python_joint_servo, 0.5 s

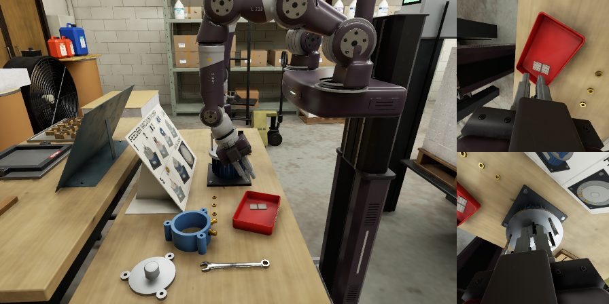R joints -21 35 35 97 1 12 -25, 387 -65 185, 1 1 -100, 71 -70 0, 14. L joints -8 60 15 104 1 29 94, 291 156 133, -48 6 -88, 88 -3 -48, 14. Torso joints 891. Base. Camera 373 892 534, -2 -92 -40, -100 3 -1
right.servo_j([-0.363, 0.609, 0.611, 1.701, 0.009, 0.210, -0.438])
right.gripper.move(0.014)
left.servo_j([-0.136, 1.049, 0.261, 1.821, 0.017, 0.509, 1.641])
left.gripper.move(0.014)
torso.move(0.891)
base.move(0.000, 0.000, 0.000)

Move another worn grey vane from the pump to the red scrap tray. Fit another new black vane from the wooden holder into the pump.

right.servo_j([-0.195, 0.439, 0.661, 1.888, 0.003, 0.150, -0.448])
right.gripper.move(0.020)
left.servo_j([-0.291, 0.935, 0.274, 1.899, 0.014, 0.436, 1.366])
